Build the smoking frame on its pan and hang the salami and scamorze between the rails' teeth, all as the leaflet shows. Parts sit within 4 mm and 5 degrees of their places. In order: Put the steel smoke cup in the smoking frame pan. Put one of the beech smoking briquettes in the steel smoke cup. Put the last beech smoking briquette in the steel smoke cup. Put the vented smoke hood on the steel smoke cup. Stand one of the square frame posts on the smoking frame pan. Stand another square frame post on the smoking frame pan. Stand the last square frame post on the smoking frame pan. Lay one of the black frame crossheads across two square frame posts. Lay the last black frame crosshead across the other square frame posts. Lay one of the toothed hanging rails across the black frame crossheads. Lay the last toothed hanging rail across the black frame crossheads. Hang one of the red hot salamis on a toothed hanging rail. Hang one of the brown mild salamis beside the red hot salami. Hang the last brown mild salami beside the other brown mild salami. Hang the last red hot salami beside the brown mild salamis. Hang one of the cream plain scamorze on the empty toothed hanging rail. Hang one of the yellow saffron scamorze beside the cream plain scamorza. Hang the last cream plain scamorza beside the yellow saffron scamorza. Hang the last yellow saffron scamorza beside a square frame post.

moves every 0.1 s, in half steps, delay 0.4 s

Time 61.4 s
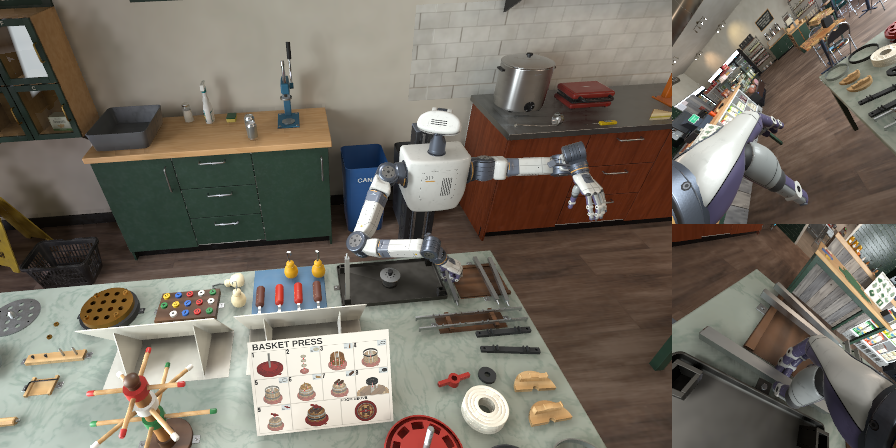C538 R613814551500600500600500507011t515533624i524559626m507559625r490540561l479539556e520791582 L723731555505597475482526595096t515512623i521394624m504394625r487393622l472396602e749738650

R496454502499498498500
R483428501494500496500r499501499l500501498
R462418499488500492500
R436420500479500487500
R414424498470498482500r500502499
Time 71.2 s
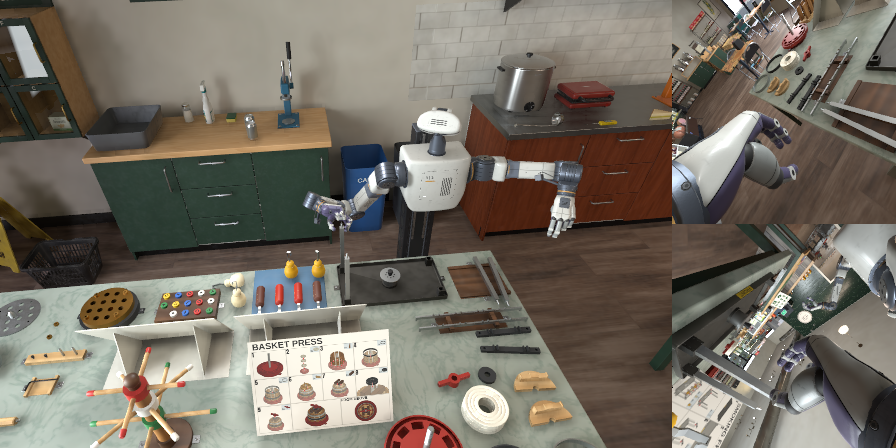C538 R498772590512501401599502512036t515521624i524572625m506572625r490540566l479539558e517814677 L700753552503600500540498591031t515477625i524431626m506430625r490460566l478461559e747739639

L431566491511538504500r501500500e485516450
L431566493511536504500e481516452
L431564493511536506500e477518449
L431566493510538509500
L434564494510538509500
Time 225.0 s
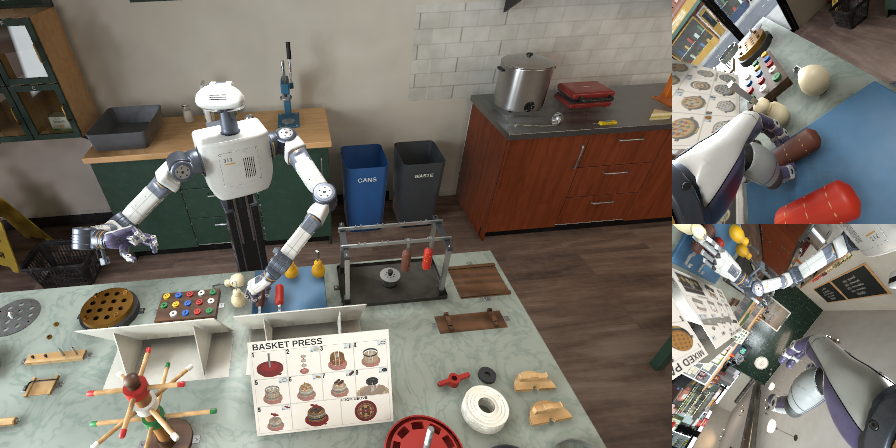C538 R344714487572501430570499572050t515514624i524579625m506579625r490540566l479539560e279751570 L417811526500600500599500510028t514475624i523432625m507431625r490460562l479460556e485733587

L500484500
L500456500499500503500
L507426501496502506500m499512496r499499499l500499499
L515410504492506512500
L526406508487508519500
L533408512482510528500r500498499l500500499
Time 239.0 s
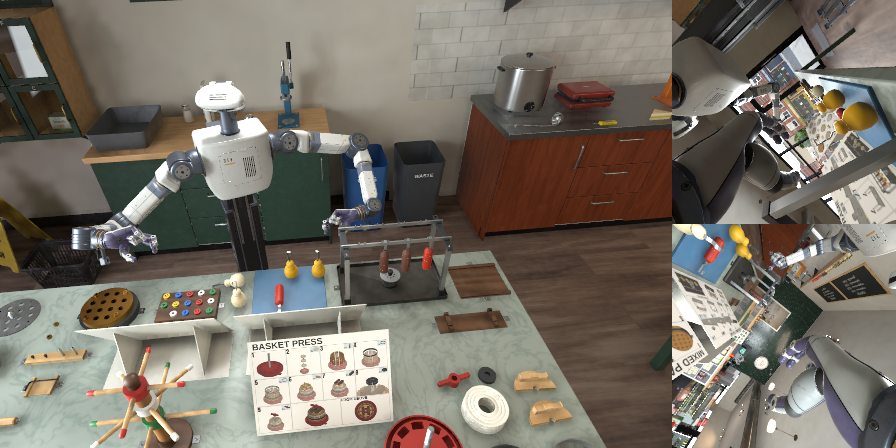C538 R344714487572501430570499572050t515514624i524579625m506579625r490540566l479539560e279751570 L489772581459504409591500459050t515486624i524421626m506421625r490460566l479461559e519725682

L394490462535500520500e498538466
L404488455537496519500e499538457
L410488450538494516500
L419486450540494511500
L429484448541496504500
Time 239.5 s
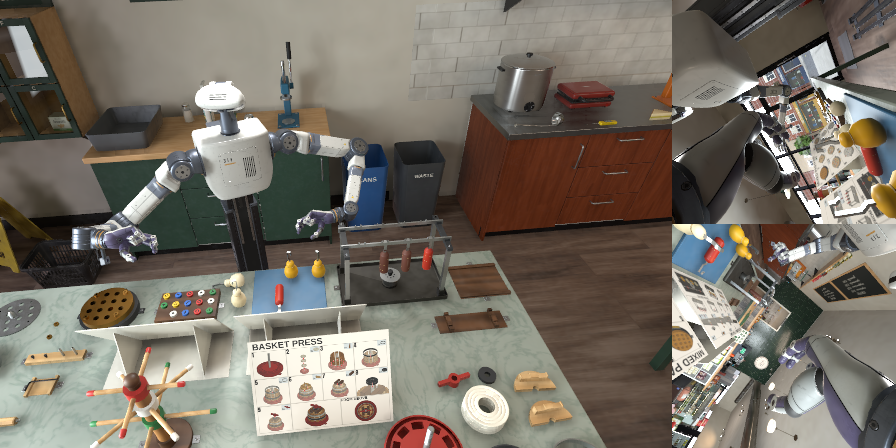C538 R344714487572501430570499572050t515514624i524579625m506579625r490540566l479539560e279751570 L460772579452516414587520455050t515486624i524421626m506421625r490460566l479461559e518730680

L441484450542498497500
L452486451541500489500
L463488455539502485500
L473488459537504479500
L479490463536506478500
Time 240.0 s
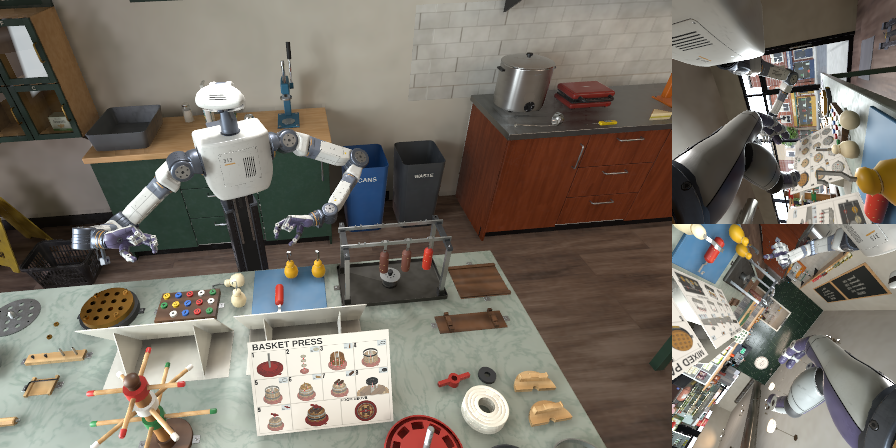C538 R344714487572501430570500572050t515514624i524579625m506579625r490540566l479539560e279751570 L440770567452539421586541468050t515486624i524421626m506421625r490460566l479461559e518738668

L485492465535506476500
L488498464535504476500
L491504460534502474500
L495514454534500474500
L496524451535496476500
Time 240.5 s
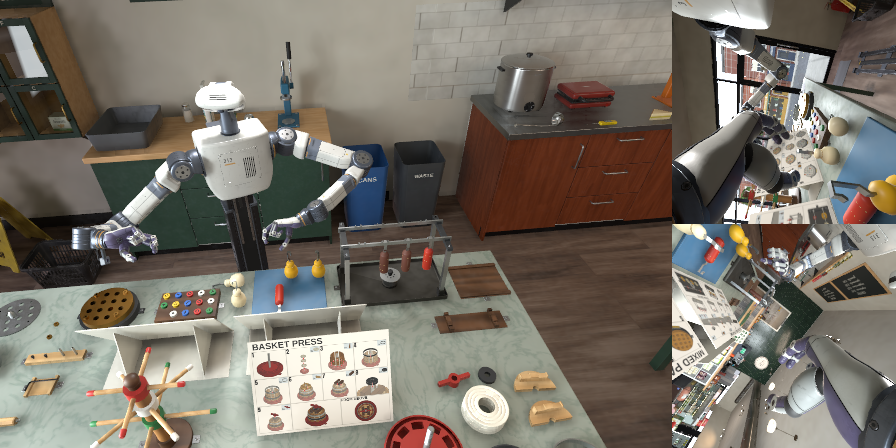C538 R344714487572501430570500572050t515514624i524579625m506579625r490540566l479539560e279751570 L432768558459568440591536478050t515486624i524421626m506421625r490460566l479461559e522729645

L499534448536494478500
L504544444534490478500
L508556440535486480500
L511566436533482481500
L511572436531482482500
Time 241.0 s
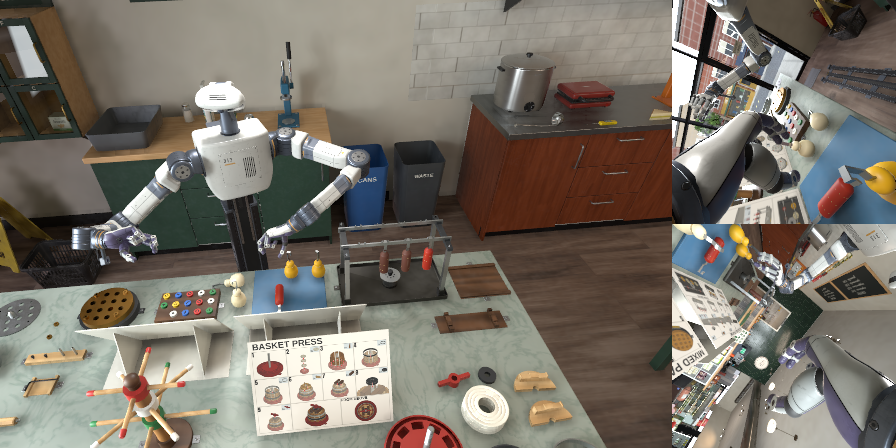C538 R344714487572501430570500572050t515514624i524579625m506579625r490540566l479539560e279751570 L431772548475589463597522486050t515486624i524421626m506421625r490460566l479461559e519715621

L513574435531482480500
L511572445526484484500
L509564461519488487500
L505550481510492493500
hold
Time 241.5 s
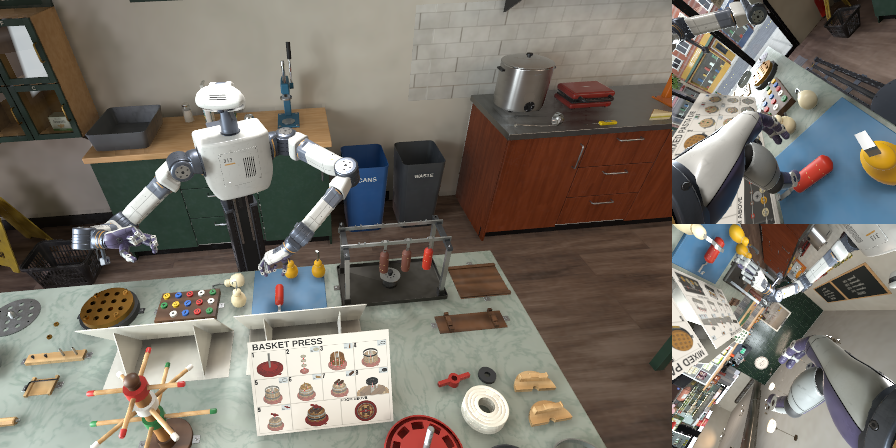C538 R344714487572501430570500572050t515514624i524579625m506579625r490540566l479539560e279751570 L434788534493599489600508503050t515486624i524421626m506421625r490460566l479461559e507713601

hold
L501500502
hold
hold
hold
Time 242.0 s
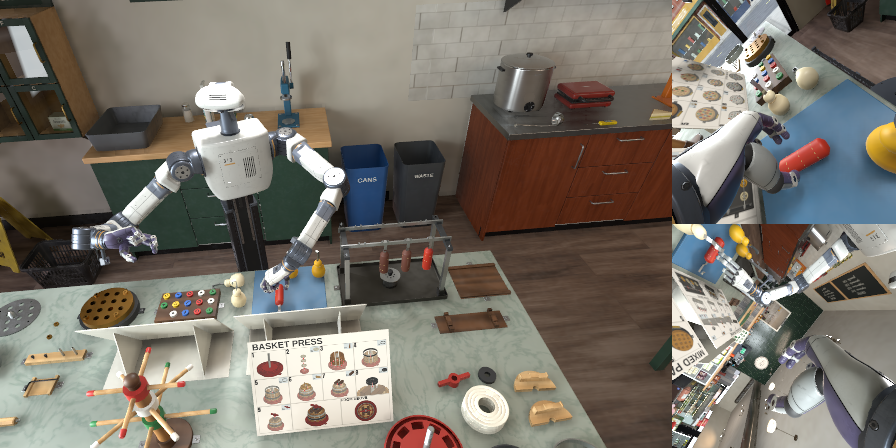C538 R344714487572501430570500572050t515514624i524579625m506579625r490540566l479539560e279751570 L436799528500600501599500511050t515486624i524421626m506421625r490460566l479461559e497718591

L502520499
L502540499500502500500
L502548499
L501540497
L501532497
L500528500
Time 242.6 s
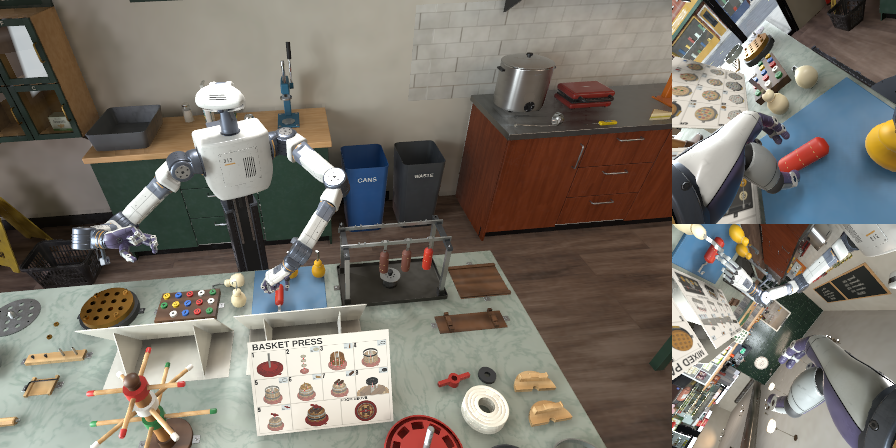C538 R344714487572501430570500572050t515514624i524579625m506579625r490540566l479539560e279751570 L436802528500600500599500511050t515486624i524421626m506421625r490460566l479461559e497718591

L500516500498500501500
hold
hold
hold
Lt500488500i500512500m500511500
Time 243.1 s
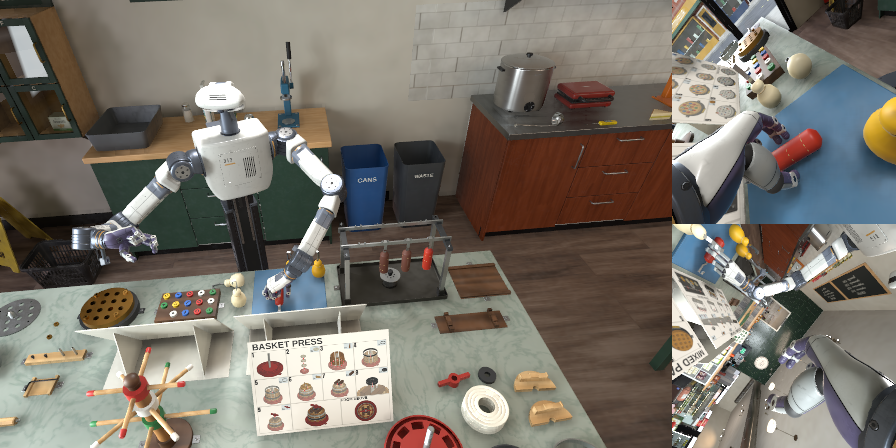C538 R344714487572501430570499572050t515514624i524579625m506579625r490540566l479539560e279751570 L436810528500600500600500510050t515486624i524421626m506421625r490460566l479461559e494725591

hold
Lt500489500i500513500m500512500
Lt500498500m500505500
Lt501496499i499503499m500501499
Lt502484496i498506498m500504498r500500497l500500498
Lt503474492i498510496m500509496l501500497
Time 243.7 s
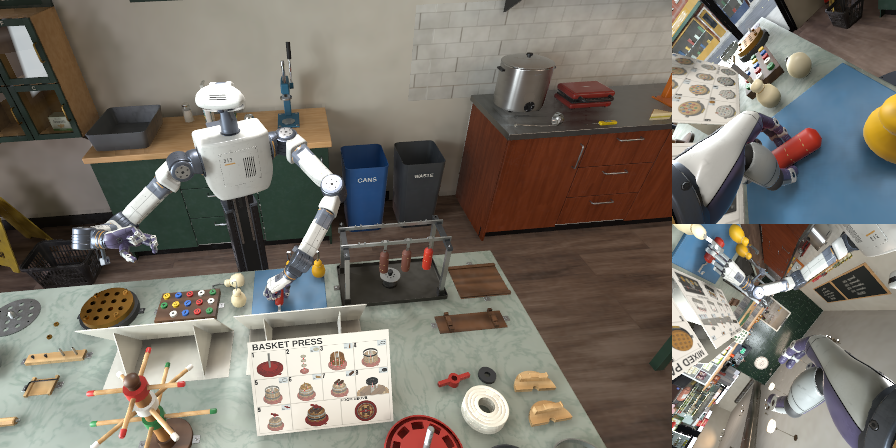C538 R344714487572501430570499572050t515514624i524579625m506579625r490540566l479539560e279751570 L436811527500600500600500510033t515478624i524430626m506429625r490460566l479461559e494726591

Lt503474492i498513496m500510496r500500497
Lt502474492i498515496m499512496r500500497l501499497
Lt502475492
Lr500500497l500500498
Lr500500497l500500498
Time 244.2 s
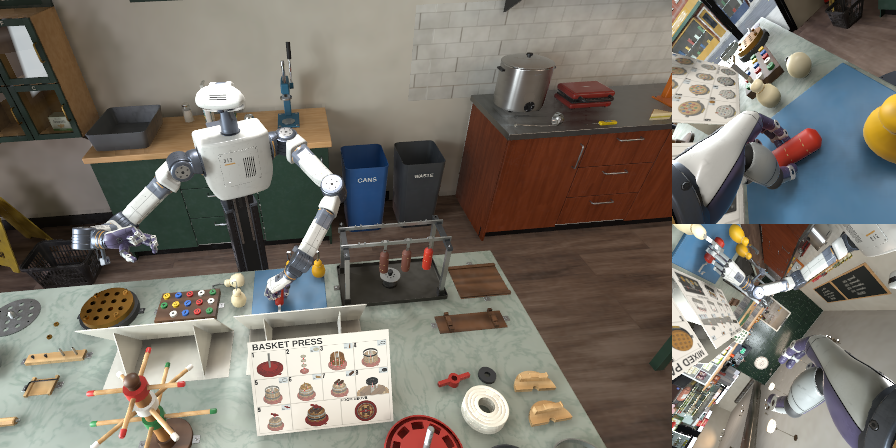C538 R344714487572501430570499572050t515514624i524579625m506579625r490540566l479539560e279751570 L436811527500600500600500510029t515475624i524432626m506432625r490460564l479461557e494726591

L500500500
Lr499499497l500499498
L498484501
L499456503
L496430511499500503500i499515496r500499499l500499499
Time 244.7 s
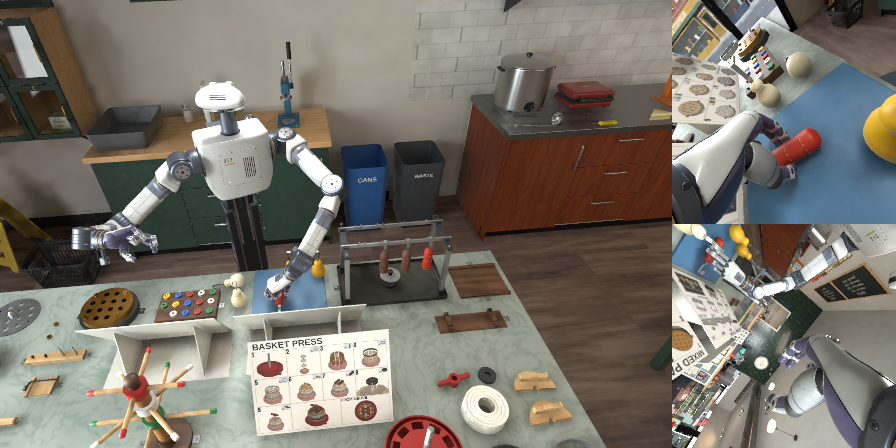C538 R344714487572501430570499572050t515514624i524579625m506579625r490540566l479539560e279751570 L436811527500600500600500510028t515475624i523432626m506432625r491460559l479460554e494726591

L490416522499502507500
L481414541497502514500
L472414556497502519500r500498499
L470414570492504521500
L472416576486506523500
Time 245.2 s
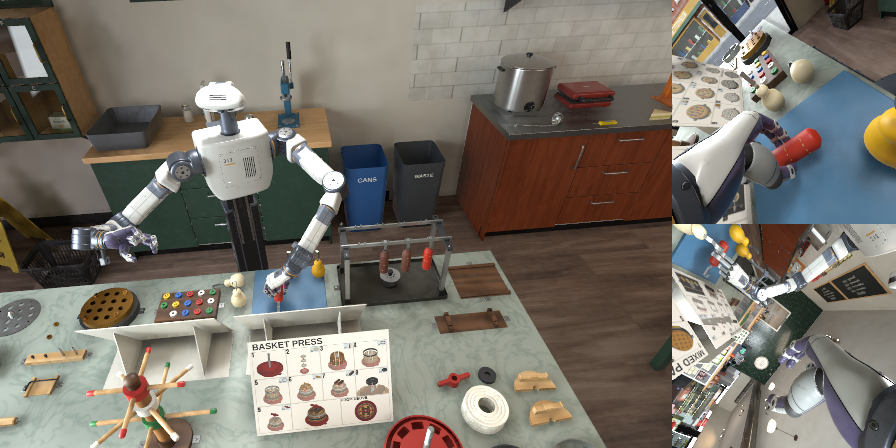C538 R344714487572501430570499572050t515514624i524579625m506579625r490540566l479539560e279751570 L436804528500600499600500510028t515475624i523432626m506432625r490459557l478459552e496721592

L483428575478508525500
L495444568472508525500
L504460559468508523500
L511474550468508521500
L509484535472506517500
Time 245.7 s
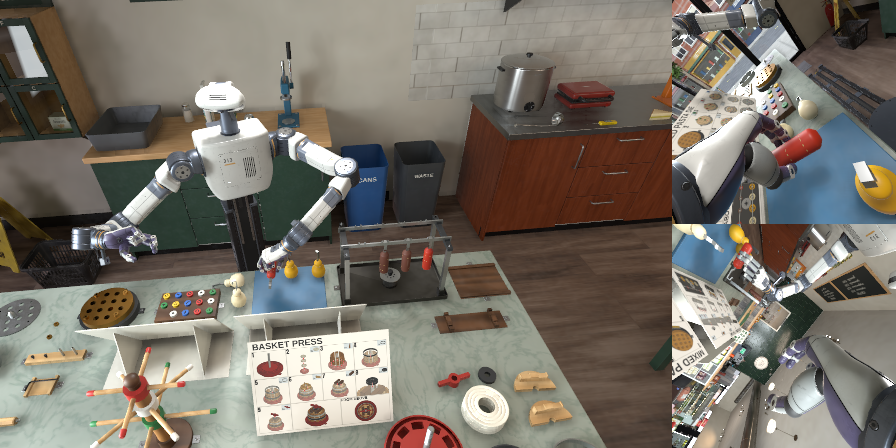C538 R344714487572501430570499572050t515514624i524579625m506579625r490540566l479539560e279751570 L429783542485599493599515507028t515475624i524432626m506432625r490457556l478458551e509713603

L505494517
hold
hold
hold
L506496515485502506500
